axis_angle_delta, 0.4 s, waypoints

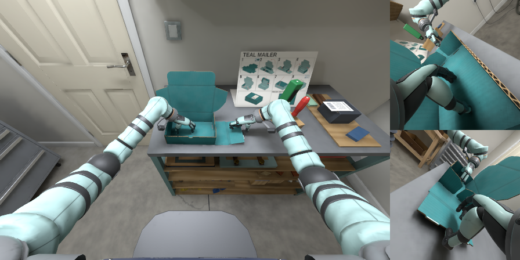R 534 -216 22, 4 17 -99, 19 97 17, 28, tips 12 10 92, 13 66 92, 5 37 62. L 535 50 14, 2 -1 -100, -14 99 -1, 66, tips 13 1 105, 18 -78 105, 3 -77 105. Base. Head 0 46. Camera 113 -2 544, 63 0 -78, 0 -100 0

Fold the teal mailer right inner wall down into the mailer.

right position: 0.2 2.6 2.4; rotation: 0.18 0.74 0.65 0.4; gripper: 1.3; thumb: 0.3 0.6 -0.2; index: -0.1 0.0 0.0; middle: 0.0 0.0 0.0
left position: -0.1 0.2 -1.3; rotation: 0.69 0.70 0.17 1.0; gripper: 7.1; thumb: 0.4 -0.2 0.0; index: 0.0 0.0 0.0; middle: -0.1 -1.2 0.1
base: 0.0 0.0 0.0
head: 0.9 0.0
